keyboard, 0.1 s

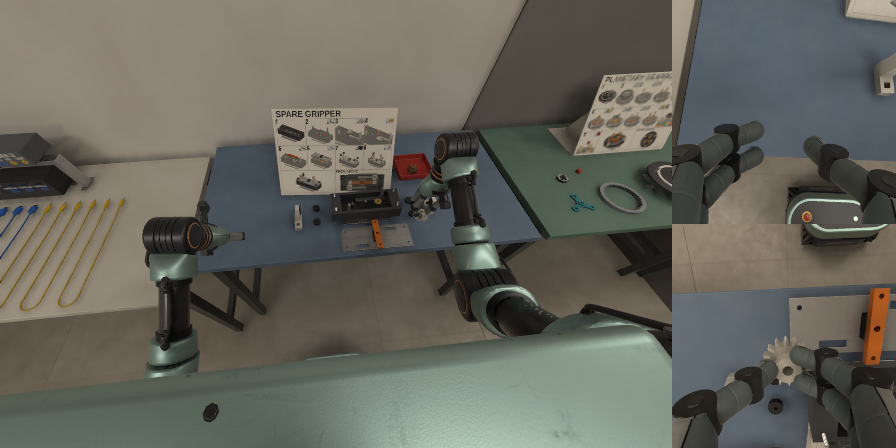R 268 598 436, 0 100 -1, -99 0 -11, 10, tips 0 -13 145, 12 13 146, -12 15 146. L -301 582 331, -5 88 48, 100 0 10, 31, tips 0 24 145, 12 -24 146, -12 -24 146. Base. Camera 1530, 0 84 54, 100 0 0

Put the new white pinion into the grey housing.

R> a23 w14 x10 thumb 0 2 -1
